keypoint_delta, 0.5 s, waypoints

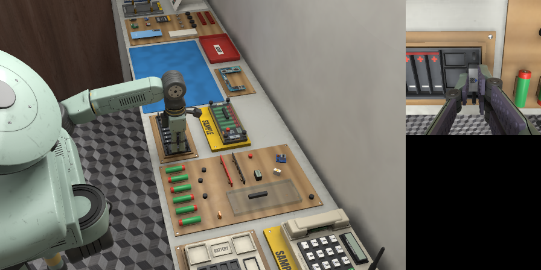R -85 919 980, 0 100 0, 24 0 -97, 12. Base. Camera 1783, 0 67 75, 100 0 0

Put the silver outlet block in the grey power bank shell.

R500516500503500489497500511 B500500500
